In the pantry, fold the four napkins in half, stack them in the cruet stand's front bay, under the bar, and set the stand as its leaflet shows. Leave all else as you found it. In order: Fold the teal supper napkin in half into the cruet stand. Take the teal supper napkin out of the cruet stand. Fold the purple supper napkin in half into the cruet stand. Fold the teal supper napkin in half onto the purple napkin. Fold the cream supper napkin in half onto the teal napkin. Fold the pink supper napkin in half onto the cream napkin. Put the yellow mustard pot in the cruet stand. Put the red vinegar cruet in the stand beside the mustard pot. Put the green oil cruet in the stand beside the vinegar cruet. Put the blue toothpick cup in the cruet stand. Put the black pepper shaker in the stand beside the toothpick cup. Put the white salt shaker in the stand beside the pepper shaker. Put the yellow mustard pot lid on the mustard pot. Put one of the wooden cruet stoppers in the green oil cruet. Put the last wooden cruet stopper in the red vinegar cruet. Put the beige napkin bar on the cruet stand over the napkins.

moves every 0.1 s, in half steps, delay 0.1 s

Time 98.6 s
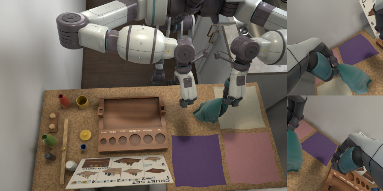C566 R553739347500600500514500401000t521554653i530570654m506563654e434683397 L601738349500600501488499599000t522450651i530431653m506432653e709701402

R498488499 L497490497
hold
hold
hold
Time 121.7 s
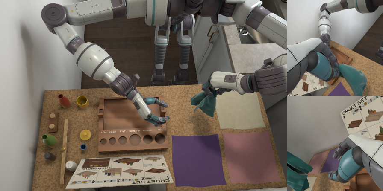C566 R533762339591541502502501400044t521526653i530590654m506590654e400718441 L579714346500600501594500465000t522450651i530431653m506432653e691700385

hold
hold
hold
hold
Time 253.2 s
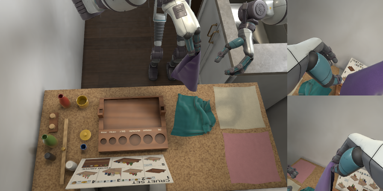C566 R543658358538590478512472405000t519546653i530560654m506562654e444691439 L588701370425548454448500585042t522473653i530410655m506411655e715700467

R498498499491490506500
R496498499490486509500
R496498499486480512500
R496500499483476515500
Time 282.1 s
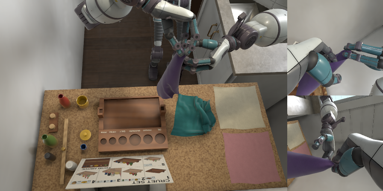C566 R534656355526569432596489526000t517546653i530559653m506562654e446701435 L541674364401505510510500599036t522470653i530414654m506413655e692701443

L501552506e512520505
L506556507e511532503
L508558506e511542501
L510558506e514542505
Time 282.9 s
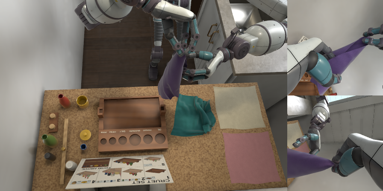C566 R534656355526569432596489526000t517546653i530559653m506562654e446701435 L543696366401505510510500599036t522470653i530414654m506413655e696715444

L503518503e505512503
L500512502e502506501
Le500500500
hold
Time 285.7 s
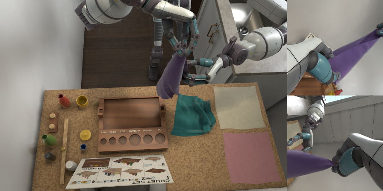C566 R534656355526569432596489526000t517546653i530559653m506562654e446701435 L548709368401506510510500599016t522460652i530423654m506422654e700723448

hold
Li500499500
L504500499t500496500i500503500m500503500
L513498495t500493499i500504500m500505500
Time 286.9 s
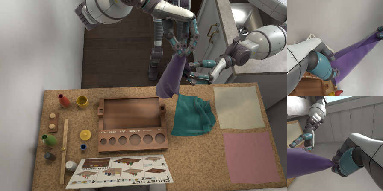C566 R534656355526569432596489526000t517546653i530559653m506562654e446701435 L551708367401506510510500599000t522452653i530433655m506433655e702718449

Lt500495500i500506499m500505500
Lt500494500m500504500
Lt500493498i500506498m500501499
Lt501488496i499510497m500503498
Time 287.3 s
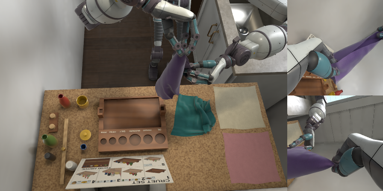C566 R534656355526569432596489526000t517546653i530559653m506562654e446701435 L551708367401506510510500599000t521452655i530435656m506438655e702718449

Lt501484494i499513495m500505497
hold
Lt502484495
hold
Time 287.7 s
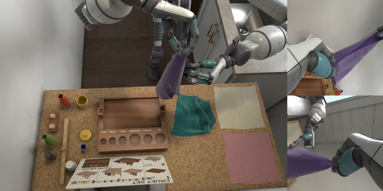C566 R534656355526569432596489526000t517546653i530559653m506562654e446701435 L551708367401505511511500599000t520450654i530435655m505438654e702719449

hold
hold
hold
hold
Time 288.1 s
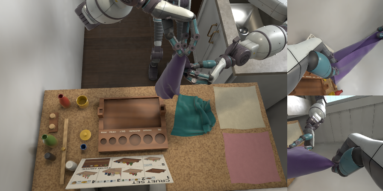C566 R534656355526569432596489526000t517546653i530559653m506562654e446701435 L551708367401506510511500599000t520450654i531436655m505438654e702718449

hold
hold
hold
hold
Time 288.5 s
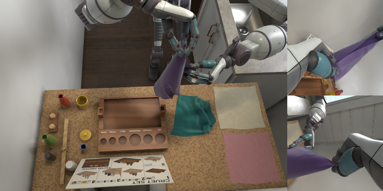C566 R534656355526569432596489526000t517546653i530559653m506562654e446701435 L551708367401506510510500599000t520450654i531436655m505438654e702718449

hold
hold
hold
hold
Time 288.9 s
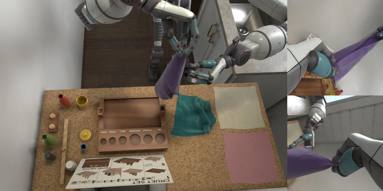C566 R534656355526569432596489526000t517546653i530559653m506562654e446701435 L551708367401506510510500599000t520450654i531436655m505438654e702718449

hold
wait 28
R494502501502502500500 L498500500501500498500
R488506501504506499500 L498502500500500494500
R480512501505510497500 L494502501499498490500
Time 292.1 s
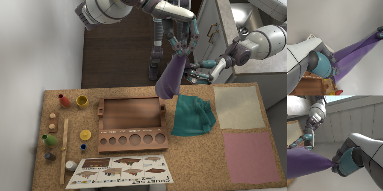C566 R533656355525569432596489525000t517546653i530559653m506562654e445701436 L551708367401507511511499599000t520450654i531436655m505438655e702716449

R474516503507516494500e468506520 L492502502499498486500
R464522505509522494500 L488504503499498480500
R454524505511524493500 L487500505498496476500
R452530506514526490500 L483504506497496472500
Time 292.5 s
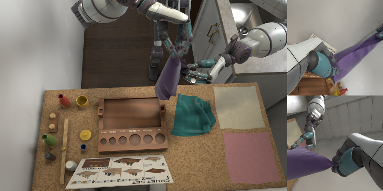C566 R527660355519572433598484511000t517546653i530559653m506562654e438704441 L549709367402518509509499600000t520450654i531436655m505438654e701710449

R453530504514528490500 L484504504497496472500e484450494
R455532503512528491500 L484502502497496472500e480444493
R453532504512526491500 L482502502499496473500e475448490
R454530505512526491500 L482500502499496473500e475452490
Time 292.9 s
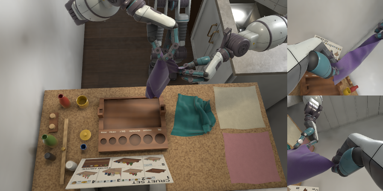C566 R516667357511577437597477490000t517546653i530559653m506562654e429707448 L546711368407537506506500600000t520450654i531436655m505438654e697700447

R456534505515528492500 L481502505497496472500e473452490
R456534505515528492500 L480502503497496472500e468450489
R456532505512528491500 L480502503497496472500
R456530505512528491500 L480496503497496472500
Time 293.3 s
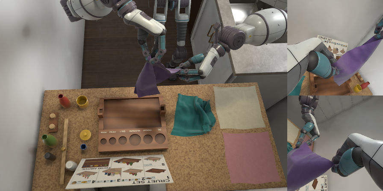C566 R507674358505582443591473468000t517546653i530559653m506562654e422710455 L542712368416554503503500600000t520450654i531436655m505438654e691690445

R458534504515528492500 L478502503499496471500
R458534504513526493500 L478500502499496473500
R458534504512526491500 L476500502497496474500e454448489
R457534503512528491500 L476500502497496472500e448444490
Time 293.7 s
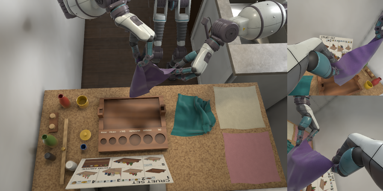C566 R497681359500587451581471449000t517546653i530559653m506562654e417712461 L539713368427569500500501600000t520450654i531436655m505438654e682681443

R458534504512528491500 L474500503497496472500e446446491
R458536504515528492500 L474500503499496471500
R458534504515528492500 L476498502499496473500
R462536504513528493500 L474500503497496474500
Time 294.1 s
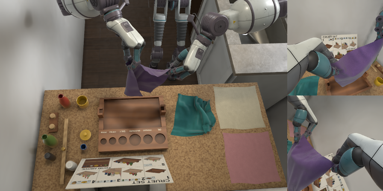C566 R488688361497591460566472431000t517546653i530559653m506562654e413714467 L534713369443582497498503600000t520450654i531436655m505438654e671670441

R462536504512528491500 L473500501497496472500
R460536506512528491500 L471498501497498472500e433452496
R458538506515528492500 L471498501497496472500
R460538504513528493500e486502524 L469500502497496472500
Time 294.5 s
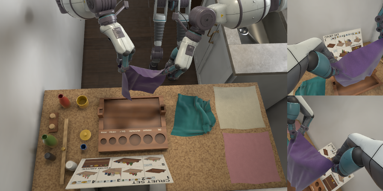C566 R480696362496595469549475416000t517546653i530559653m506562654e409716472 L529714369459591494497505600000t520450654i531436655m505438654e658661440

R462536504513526493500e487502522 L469500502497496474500
R462536505512526491500e487506522 L469500502499496473500
R464538505514528490500e490504519 L469500502497496472500
R464538505513528493500 L467498500497496472500e424480492
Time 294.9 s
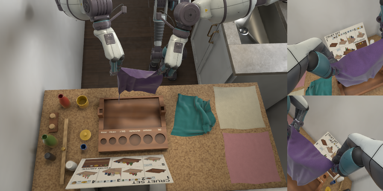C566 R472705364497598479530480407000t517546653i530559653m506562654e407717476 L524714369478597493495506600000t520449654i531436655m505438654e642654439

R462536505513528493500 L467498500497496474500e430504483
R470540503513524493500 L473510501500496477500e441520480
R477520500509518494500 L477496498498498482500e452506489
R486518501505512497500 L485500500499498486500e466510490
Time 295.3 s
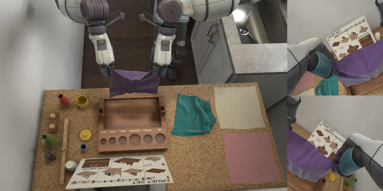C566 R465712365500599488511488401000t517546653i530559653m506562654e406718479 L518714369495599491494509599000t520449654i531436655m505438654e629656436

R491512504504508499500 L492502500e479514489
L496500501499500496500e490508494
Le498502499
hold
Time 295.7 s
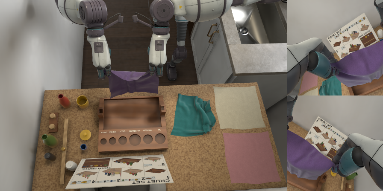C566 R463714366501599490506490401000t517546653i530559653m506562654e405718480 L517714369500600490494510599000t520449654i531436655m505438654e626657435

hold
hold
hold
hold
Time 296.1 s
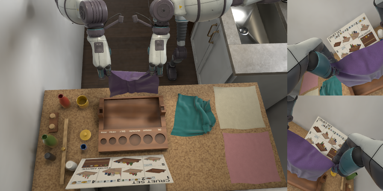C566 R463714366501599490506490401000t517546653i530559653m506562654e405718479 L517714369500599490494510599000t520449654i531436655m505438654e626657435

hold
hold
R500504500 L500506500
R498508499 L502512500
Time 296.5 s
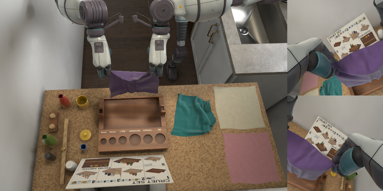C566 R463714366501599490506490401000t517546653i530559653m506562654e405718480 L517714369500599490494510599000t520449654i531436655m505438654e626657435

R497516497 L501520498
R497522497 L503526497
R499530494500502500500 L503538495
R497532495 L505544495
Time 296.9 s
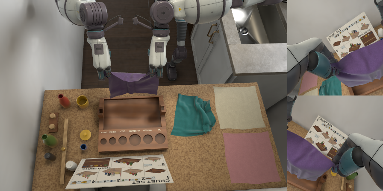C566 R463718365501599490506490401000t517546653i530559653m506562654e405720481 L518719368500599490494510599000t520449654i531436655m505438654e627660433

R498536492 L506548492e504516491
R497536495 L507548494
R497530495 L505542497
R497524497 L503532497
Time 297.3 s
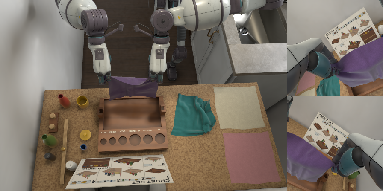C566 R462725364500599490505490401000t517546653i530559653m506562654e404722482 L519729367500600490494510599000t520449654i531436655m505438654e628664431

R497518497 L501520498
R500510498e497496505 L501514498
R500504500 L502508500e498500500
hold
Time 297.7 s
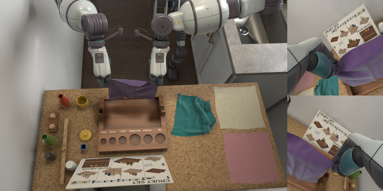C566 R462728363500599490505490401000t517546653i530559653m506562654e403721483 L519733367500600490494510599000t520449654i531436655m505438654e628666430

hold
hold
hold
hold
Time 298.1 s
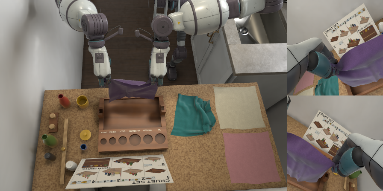C566 R462728364500599490505490401000t517546653i530559653m506562654e403721484 L519733367500599490494510599000t520449654i531436655m505438654e628665430

hold
hold
hold
hold
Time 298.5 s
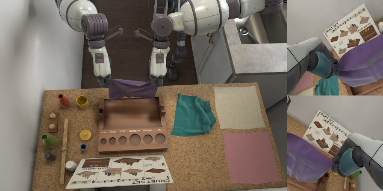C566 R462728364500599490505490401000t517546653i530559653m506562654e403721483 L519733367500599490494510599000t520449654i531436655m505438654e628665430

hold
R499500504 L499500504
R498500509 L498500509
R496502517 L498502517500502498500
R496506524 L498506523
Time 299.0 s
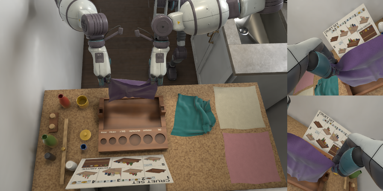C566 R462728365500599490505490401000t517546653i530559653m506562654e403721485 L519733368500599490494510599000t520449654i531436655m505438654e628665431

R495516520502500500500 L499516519
R496526509 L498528509
R500536494 L500538492
R501540481 L501540479502500500500e496516491
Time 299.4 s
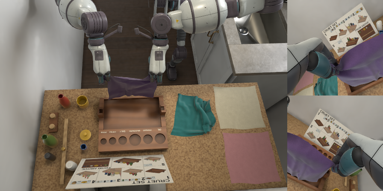C566 R461732368500600490505490401000t517546653i530559653m506562654e401722488 L519737371501599489495511599000t520449654i531436655m505438654e628667429

R503538470502500500500 L501538471504500501500
R502536468504500499500 L500532469504500501500
R502534468506500499500 L504534468504500501500
R502530467506500500500 L504530466506500500500
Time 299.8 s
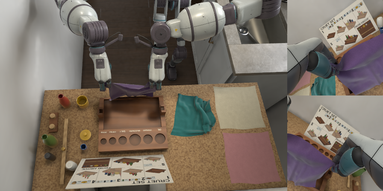C566 R461740362501600493505493400000t517546653i530559653m506562654e403724484 L519745365501600492495508600000t520449654i531436655m505438654e627672427

R504530466504500501500 L502530467506500500500
R502532467504500501500 L502532467504500501500e491522490
R502532467506500500500 L502532467504500501500
R502532467 L502532468504500501500
